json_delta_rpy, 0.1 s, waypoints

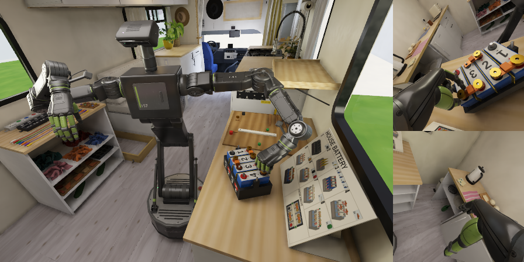R 381 -210 382, 0 -1 -100, 92 39 0, 96, tips 15 -12 123, 21 106 124, 4 106 125, -13 107 122, -28 104 102. L 349 523 135, 0 0 -100, -24 97 0, 4, tips 1 -33 124, 29 -58 125, 7 -44 70, -10 -42 61, -21 -40 57. Base. Camera 912 308 726, -82 -10 -56, -7 100 -7

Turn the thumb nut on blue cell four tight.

{"right": {"position": {"x": -0.7, "y": 0.0, "z": 0.3}, "rotation": {"roll": 0.1, "pitch": 0.0, "yaw": 0.0}, "thumb": {"thumb_x": 0.0, "thumb_y": 0.1, "thumb_z": 0.0}}, "left": {"position": {"x": -1.0, "y": 0.5, "z": 0.4}, "rotation": {"roll": -0.1, "pitch": -0.1, "yaw": -0.2}, "grip": 0.07, "thumb": {"thumb_x": 1.6, "thumb_y": 2.9, "thumb_z": 0.2}, "index": {"index_x": -0.1, "index_y": -3.7, "index_z": 0.2}, "middle": {"middle_x": 0.0, "middle_y": 0.0, "middle_z": 0.1}, "ring": {"ring_x": -0.1, "ring_y": 0.1, "ring_z": -0.7}, "little": {"little_x": 0.7, "little_y": -0.1, "little_z": -0.7}}, "base": {"forward": -1.0, "left": 0.1, "turn_left": 0.0}}
